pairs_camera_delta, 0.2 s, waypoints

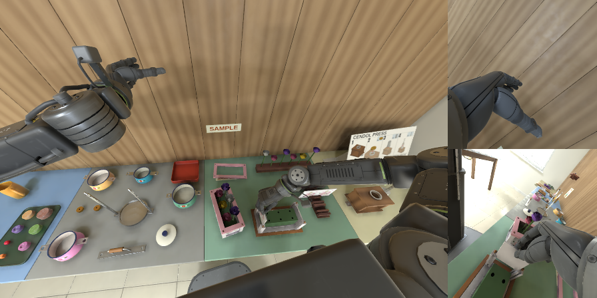R 159 242 587, -3 80 60, -99 4 -11, 0, tips 13 33 105, 20 45 106, 5 45 106, -8 33 49, -17 32 47. L -181 -192 349, 55 -60 58, 84 41 -37, 81, tips 13 10 103, 18 -89 104, 3 -90 105, -11 -90 102, -24 -88 86. Base. Camera 753, 0 -67 -74

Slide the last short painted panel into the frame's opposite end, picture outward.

R: position x=-1 y=+21 z=+24 rotation rx=+0.1 ry=+0.0 rz=+0.0 thumb thumb_x=+1 thumb_y=+9 thumb_z=-3 index index_x=-1 index_y=-3 index_z=-1 middle middle_x=+0 middle_y=-4 middle_z=-2 ring ring_x=+0 ring_y=+0 ring_z=-1 little little_x=+0 little_y=+0 little_z=+0 | L: position x=+0 y=+0 z=+0 rotation rx=+0.1 ry=+0.0 rz=+0.0 | base forward=+0 left=+0 turn_left=+0.0
